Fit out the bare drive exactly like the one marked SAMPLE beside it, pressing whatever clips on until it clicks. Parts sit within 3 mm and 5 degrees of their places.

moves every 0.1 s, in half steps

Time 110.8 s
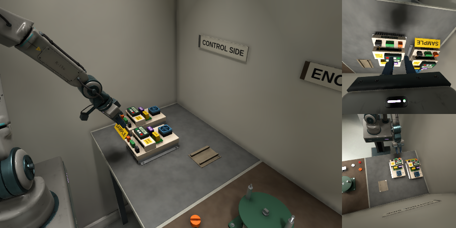C532 R441630439530590530430499571029e383511378

R477510516500490500500
hold
R498500501
hold
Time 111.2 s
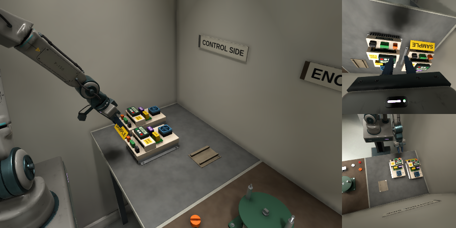C532 R438631441529590532427500568029e383512379

hold
hold
hold
hold
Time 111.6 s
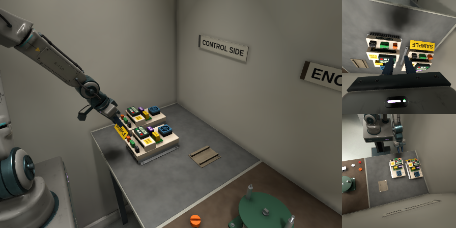C532 R438631441529590532427499568029e383512379

hold
hold
hold
hold
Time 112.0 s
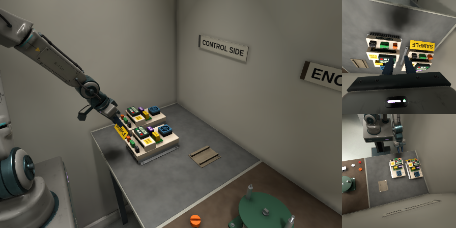C532 R438631441529590532427499568029e383512379

done
